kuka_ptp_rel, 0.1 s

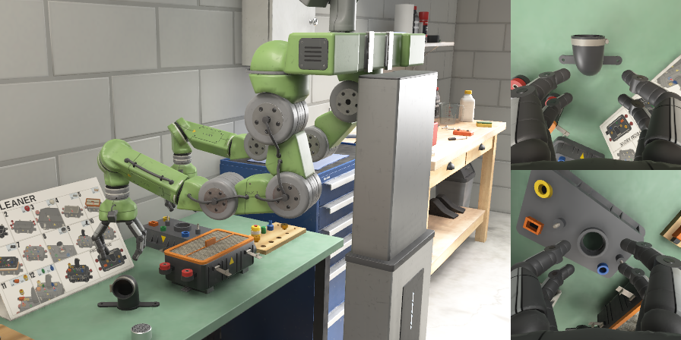R joints -5 41 31 26 137 121 -69, 671 -156 918, 0 -2 -100, -85 -53 1, 62, tips 18 -39 146, 18 39 147, -18 39 146, -18 -39 146. L joints 11 -14 82 41 127 140 -30, 503 280 928, 0 -1 -100, 82 58 0, 65, tips 18 40 147, 18 -41 147, -18 -41 147, -18 40 147. Torso joints 723. Base. Camera -584 1255 1480, 55 -80 -23, -82 -57 1

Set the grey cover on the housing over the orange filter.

R: PTP_REL {A1 -0.20, A2 0.61, A3 -1.16, A4 -0.10, A5 0.61, A6 -0.90, A7 1.39}
R: GRIP(62.7)
L: GRIP(64.9)
